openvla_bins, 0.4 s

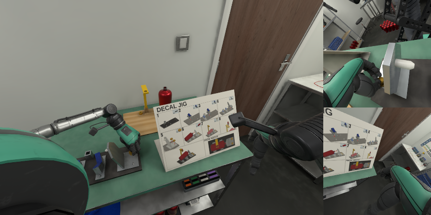R 273 139 384, 2 80 60, 50 -53 69, 96, tips 15 -12 123, 21 106 124, 4 106 125, -13 107 122, -28 104 102. L -147 210 626, 3 80 60, -85 -30 43, 4, tips 14 -44 120, 24 -65 126, 6 -63 126, -10 -40 66, -21 -39 60. Base. Head 30 34. Camera 583, -2 -80 -60

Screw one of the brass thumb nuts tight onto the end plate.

128 128 128 128 128 128 255 128 128 128 128 128 128 128 128 128 128 128 128 128 128 128 128 128 128 128 128 128 28 128 123 128 128 128 128 128 124 128 128 128 128 128 128 128 128 128 128 128 128
